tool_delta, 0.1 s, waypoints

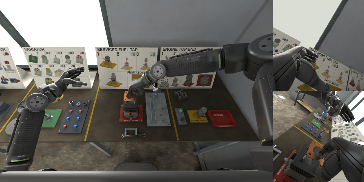R -7 475 328, -4 100 -6, -99 -4 11, 0, tips 14 30 90, 16 44 91, 5 37 54, -8 36 49, -18 34 44. L -255 377 376, 90 22 38, 35 17 -92, 81, tips 13 10 103, 18 -89 104, 3 -89 105, -11 -90 102, -24 -88 86. Base. Head 0 53. Camera 676, 0 80 60, 100 0 0

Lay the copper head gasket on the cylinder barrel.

R500500503500499499500t501503499i501496498m500500500r500500500l500500500 L500500500500500500500 B500500500 E499500
